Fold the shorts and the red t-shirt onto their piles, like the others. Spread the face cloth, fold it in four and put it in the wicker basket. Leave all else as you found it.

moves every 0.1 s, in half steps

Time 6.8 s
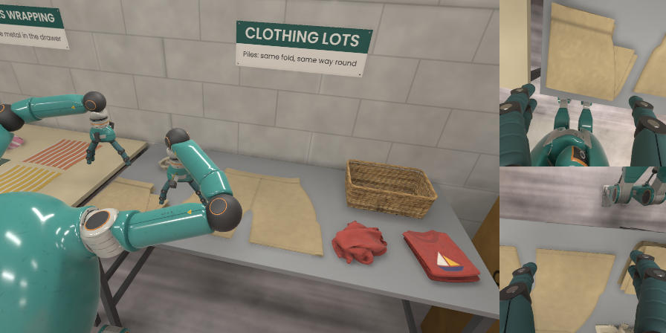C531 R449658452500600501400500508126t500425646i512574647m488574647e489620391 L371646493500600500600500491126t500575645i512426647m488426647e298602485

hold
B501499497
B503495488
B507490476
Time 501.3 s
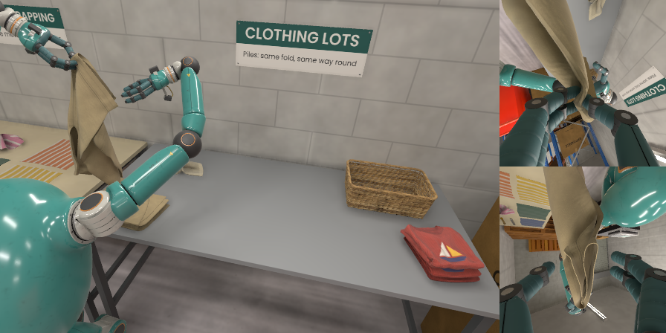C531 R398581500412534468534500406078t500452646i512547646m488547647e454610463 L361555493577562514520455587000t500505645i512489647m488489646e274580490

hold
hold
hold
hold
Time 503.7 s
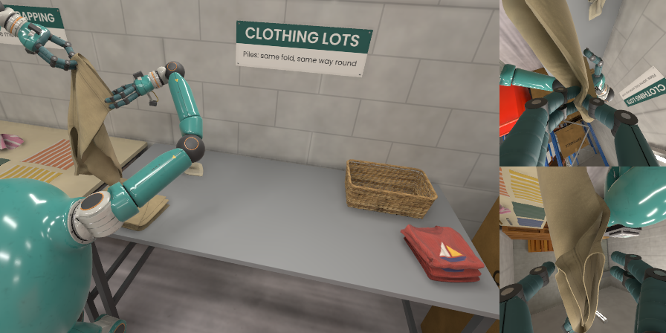C531 R384585496412534468534500406078t500452646i512547646m488547647e457614462 L361555493577562514520455587000t500505645i512489647m488489646e274580490

R483506494
R488504497e502496495
R495502498
hold
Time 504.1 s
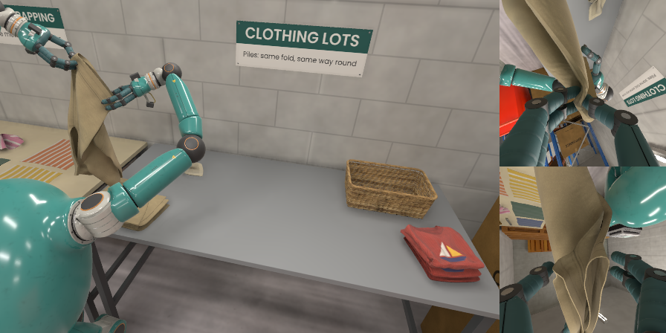C531 R382586496412534468534500406078t500452646i512547646m488547647e457613461 L361555493577562514520455587000t500505645i512489647m488489646e274580490

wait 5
Rt500504500i500496500m500496500
Rt500506500i500494500m500495500
Rt500505500m500495500
Rt500503500i500495500m500495500
Rt500504500i500495500m500495500
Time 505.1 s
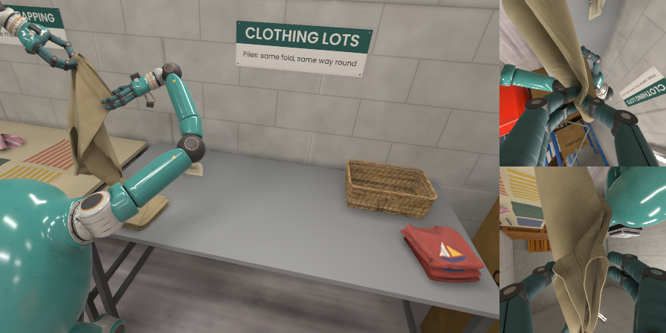C531 R382586496412534468534500406068t500457646i512542646m488542647e457613461 L361555493577562514520455587000t500505645i512489647m488489646e274580490

Rt500504500i500495500m500495500
Rt500504500i500495500m500495500
Rt500505500i500495500m500495500
Rt500505500i500495500m500495500
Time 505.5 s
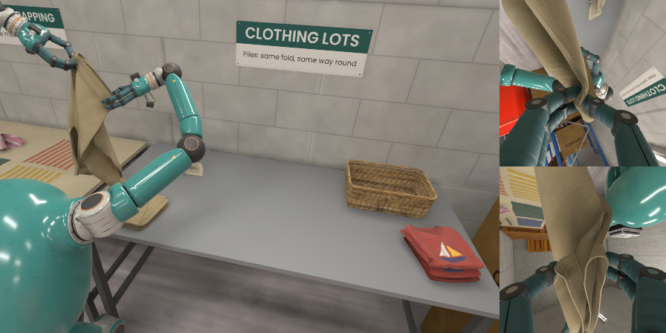C531 R382586496412534468534500406058t500461646i512536646m488537647e457613461 L361555493577562514520455587000t500505645i512489647m488489646e274580490

Rt500505500i500495500m500495500
Rt500505500i500495500m500495500
Rt500505500i500495500m500495500
Rt500505500i500495500m500495500
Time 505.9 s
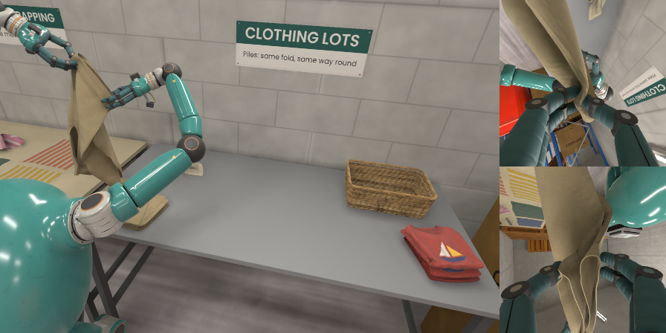C531 R382586496412534468534500406047t500467646i512531646m488531647e457613461 L361555493577562514520455587000t500505645i512489647m488489646e274580490

Rt500505500i500495500m500495500
Rt500505500i500495500m500495500
Rt500505500i500495500m500495500
Rt500506500i500495500m500495500
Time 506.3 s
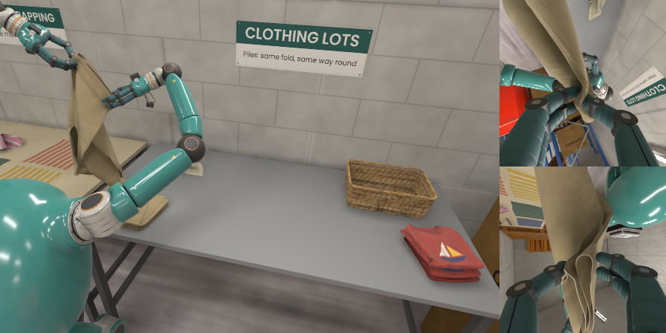C531 R382586496412534468534500406036t500473646i512526646m488526647e457613461 L361555493577562514520455587000t500505645i512489647m488489646e274580490

Rt500506500i500495500m500495500
Rt500505500i500495500m500495500
Rt500506500i500495500m500495500
Rt500505500i500495500m500495500
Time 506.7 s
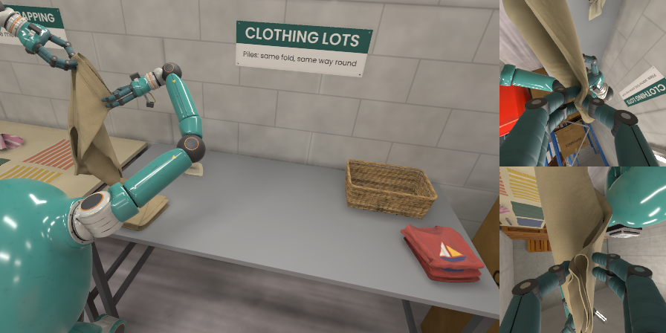C531 R382586496412534468534500406024t500479646i512520646m488520647e457613461 L361555493577562514520455587000t500505645i512489647m488489646e274580490

Rt500505500i500495500m500495500
Rt500505500i500495500m500495500
Rt500505500i500495500m500495500
Rt500505500i500495500m500495500
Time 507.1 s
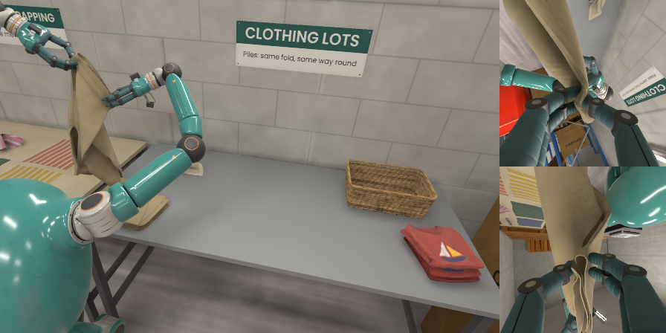C531 R382586496412534468534500406013t500485646i512515647m488515647e457613461 L361555493577562514520455587000t500505645i512489647m488489646e274580490

Rt500506500i500495500m500495500
Rt500506500i500495500m500495500
Rt500506500i500495500m500494500
Rt500506500i500494500m500494500
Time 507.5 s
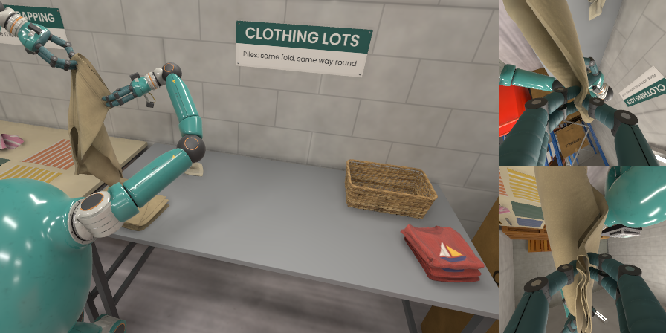C531 R382586496412534468534500406004t500490646i512511647m488511647e457613461 L361555493577562514520455587000t500505645i512489647m488489646e274580490

Rt500507499i500493499m500493499
Rt500502499i500492499m500492499
Ri500491498m500491498
Rt500509496i500493497m500492497
Rt500521491i500486493m500486493
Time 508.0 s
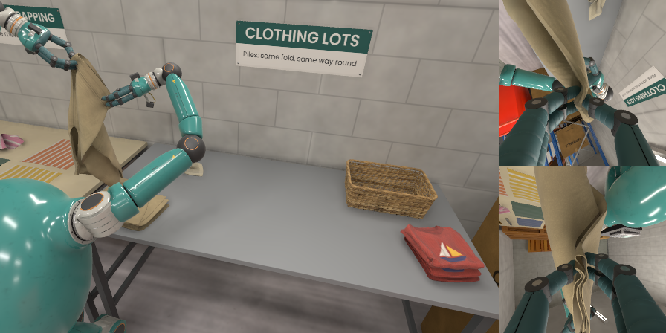C531 R382586496412534468534500406002t500489647i512508648m488507648e457613461 L361555493577562514520455587000t500505645i512489647m488489646e274580490

Rt500530484i500480489m500480489
Rt500531481i500477487m500477487
hold
Rt500530482
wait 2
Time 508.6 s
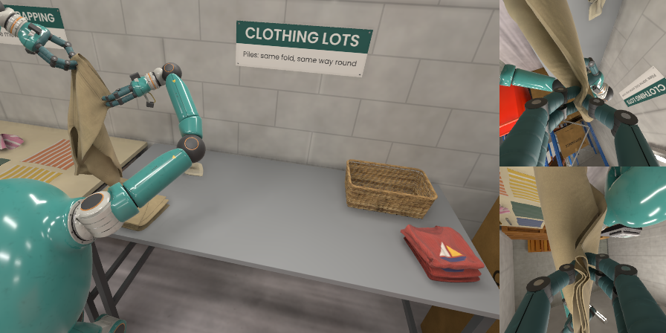C531 R382586496412534468534500406000t500492647i512508648m488508648e457613461 L361555493577562514520455587000t500505645i512489647m488489646e274580490

hold
hold
hold
hold
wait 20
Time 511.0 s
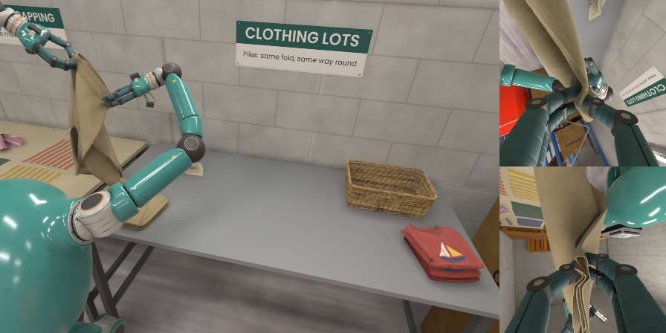C531 R382586496412534468534500406000t500492647i512508648m488508648e457613461 L361555493577562514520455587000t500505645i512489647m488489646e274580490

R507496503502504496500 L501498507501502498500
R515490507506510492500 L502500514
R522486510508514488500 L503500521499504497500
R525484512509518484500 L505500528497506497500
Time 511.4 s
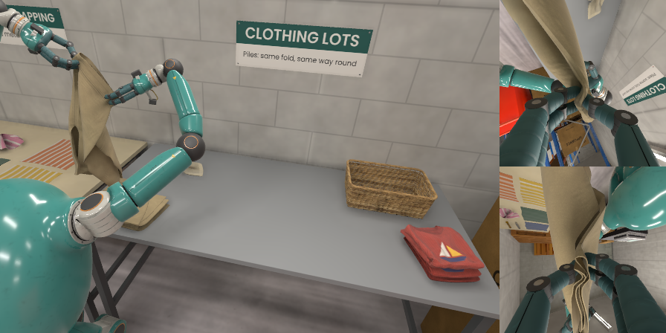C531 R385584497412540475528502404000t500492647i512508648m488508648e457610460 L362555496578561513521455587000t500505645i512489647m488489646e275581491

R526482514510520483500 L506502531497506497500
R526480514511522481500 L506504531497504497500
R526482514511522481500 L504504530497504497500
R525482513510520483500 L504504530497504497500
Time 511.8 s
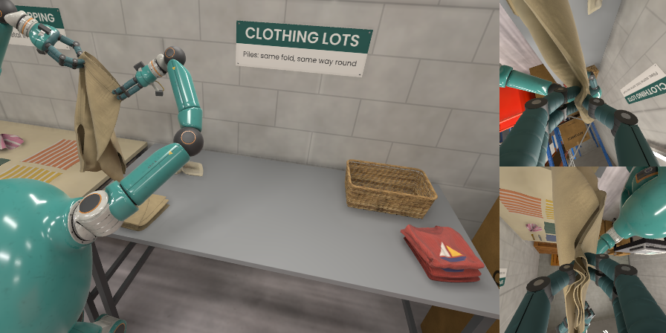C531 R391580501416553493512507401000t500492647i512508648m488507648e456604456 L363556503580559508524457587000t500505645i512489647m488489646e276584494

R523480513510520483500 L506504531497506497500
R521480512511520481500 L506506531497506497500
R521480512511520481500 L506510531497504497500
R521480512510520483500 L504514530497504497500
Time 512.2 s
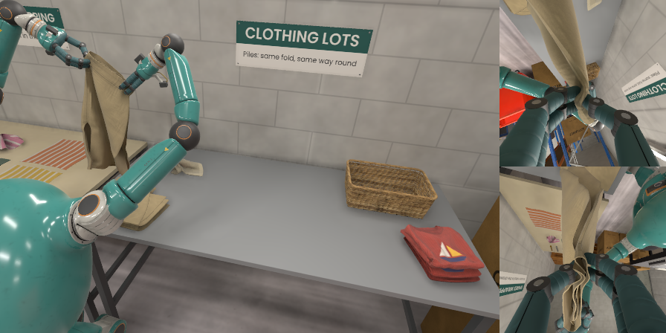C531 R396576504424564510499514401000t500492647i512508647m488507648e454597453 L365557510582557503526458587000t500505645i512489647m488489646e278587497

R519480511510522483500 L504516530496506498500
R517482512513522482500 L506516531496506498500
R513486515513520482500 L506518531497506497500
R510490516510520483500 L506518531497504497500
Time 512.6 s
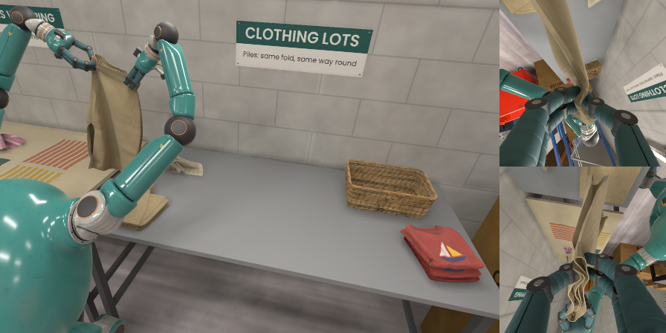C531 R400573507436572527485523404000t500491647i512508647m488507648e452592450 L366561516583556498529460587000t500505645i512489647m488489646e279590500

R508490517510520483500 L506520531497504497500
R506490516510520483500 L506522531497506497500
R506492516511520481500i500478488 L504524530497506497500
R506494516511520481500 L505524528499504497500
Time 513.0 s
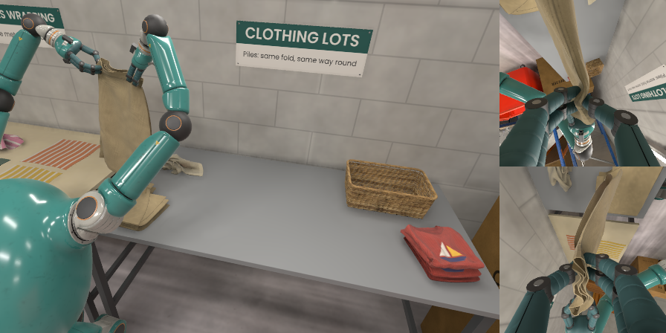C531 R402571511451577541475533409000t500491647i512508647m488507648e449587449 L367566523584554493532461587000t500505645i512489647m488489646e280594503

R504494515509518484500 L505524527499504497500
R502496514508516488500 L504520524498504499500
R499498511507512490500 L502516519498502499500
R499498506505508494500 L501512512498502499500
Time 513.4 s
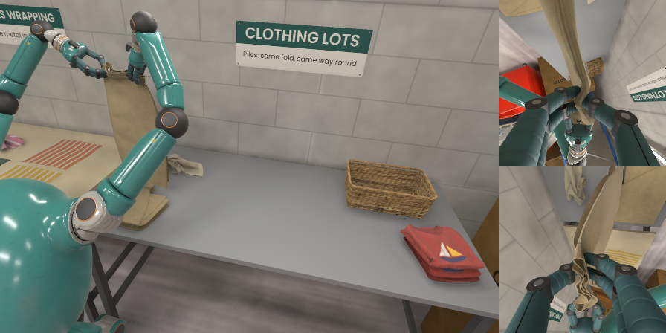C531 R403571515465579551468541414000t500491647i512508647m488507648e447585448 L368570528585552490533462586000t500505645i512489647m488489646e281598505

R501498503503504497500
L499502502
hold
hold
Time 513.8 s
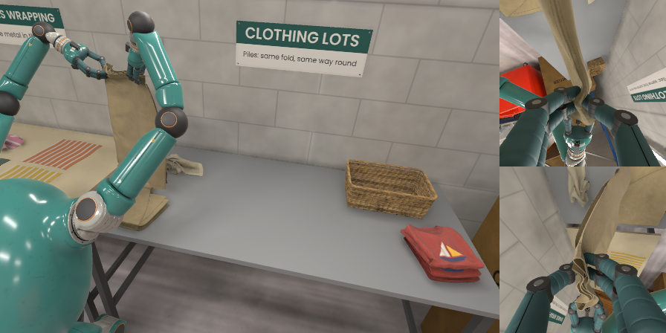C531 R403571515467578552467542416000t500491647i512508647m488507648e447585448 L368571529585552489534463586000t500505645i512489647m488489646e281598505

hold
hold
hold
hold
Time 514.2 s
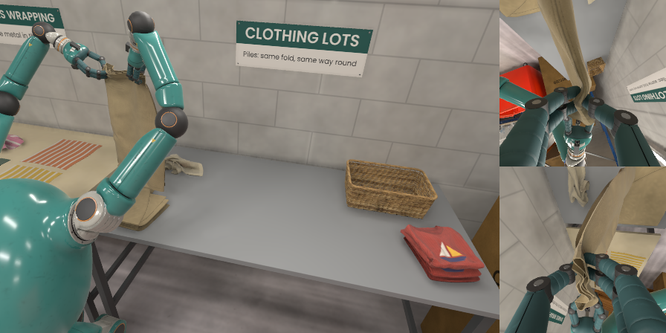C531 R403571515467578552467542416000t500491647i512508647m488507648e447585448 L368571529585552489534463586000t500505645i512489647m488489646e281598505

hold
hold
hold
hold
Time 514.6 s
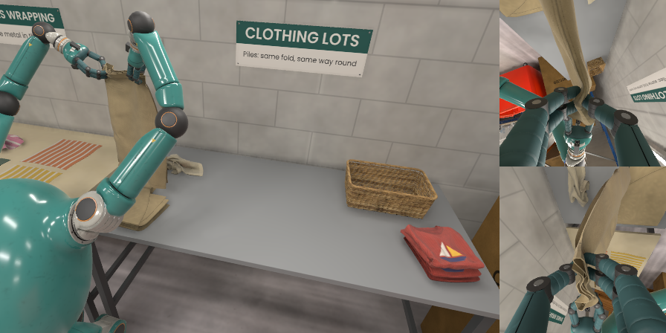C531 R403571515467578552467542416000t500491647i512508647m488507648e447585448 L368571529585552489534463586000t500505645i512489647m488489646e281598505

hold
hold
hold
hold
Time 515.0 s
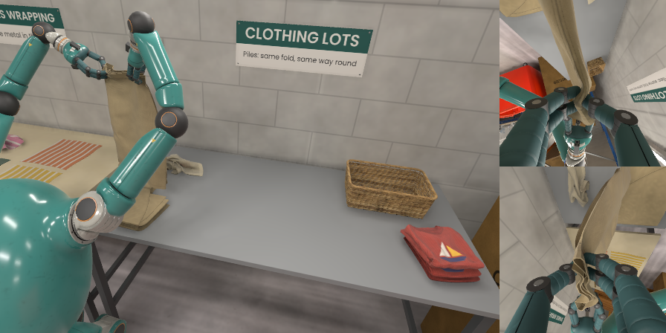C531 R403571515467578552467542416000t500491647i512508647m488507648e447585448 L368571529585552489534463586000t500505645i512489647m488489646e281598505

hold
hold
hold
hold
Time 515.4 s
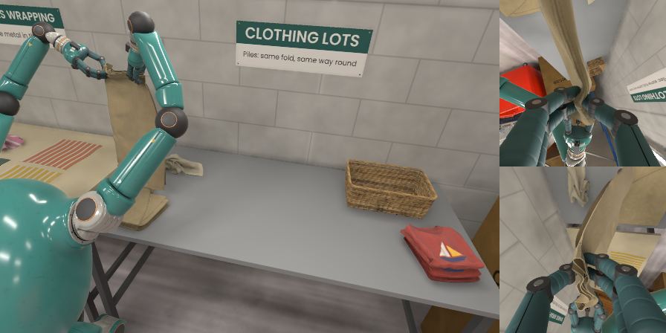C531 R403571515467578552467542416000t500491647i512508647m488507648e447585448 L368571529585552489534463586000t500505645i512489647m488489646e281598505

hold
hold
hold
hold
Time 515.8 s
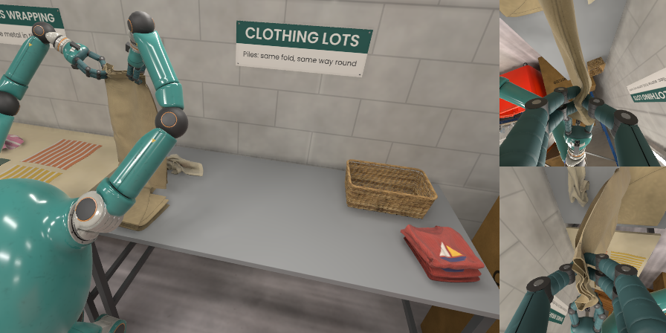C531 R403571515467578552467542416000t500491647i512508647m488507648e447585448 L368571529585552489534463586000t500505645i512489647m488489646e281598505

hold
hold
hold
hold
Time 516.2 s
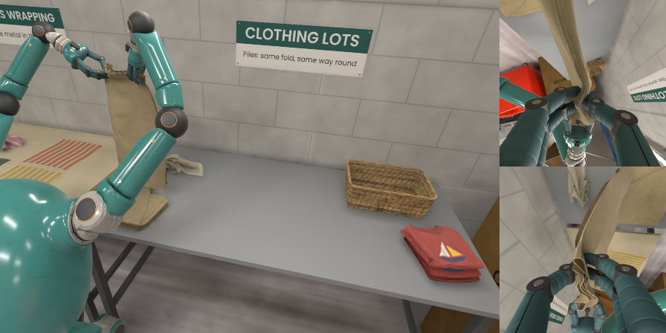C531 R403571515467578552467542416000t500491647i512508647m488507648e447585448 L368571529585552489534463586000t500505645i512489647m488489646e281598505

hold
hold
hold
R497510492 L497510492
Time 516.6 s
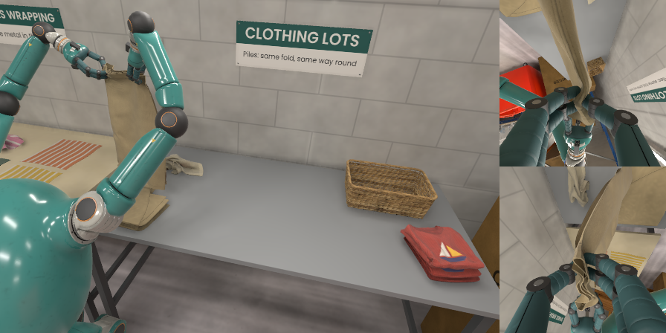C531 R403571515467578552467542416000t500491647i512508647m488507648e447585448 L368571529585552489534463586000t500505645i512489647m488489646e281598505

R494522484497500501500 L496522485497498501500
R491534476495500502500 L491534476496498505500
R490542469492500503500 L488542468495500506500
R490544465492500503500 L488544464495500506500
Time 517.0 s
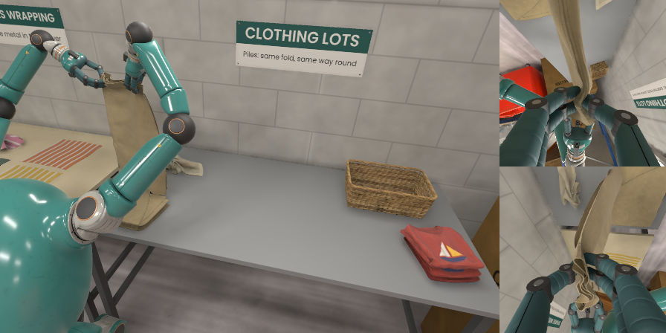C531 R401579509466580549466538414000t500491647i512508647m488507648e453588445 L366579523583554489534466588000t500505645i512489647m488489646e275603507

R487540461494500504500 L487542461495500506500
R484536458494498504500e527512475 L485536460495498506500
R483532455492498503500 L482532457495498506500
R483530455492500503500 L482530452495500506500
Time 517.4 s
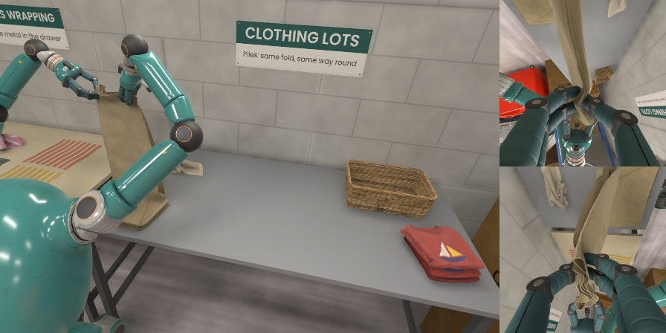C531 R397587500464582545466533412000t500492647i512508647m488507648e459592440 L363587514581558488534471589000t500505645i512489647m488489646e266607507

R482530452494500504500 L482530452494500508500
R482528452495500502500 L482528452494500508500
R482528452493500501500 L480528451497500507500
R482530452492498503500e513514491 L480530453495500506500
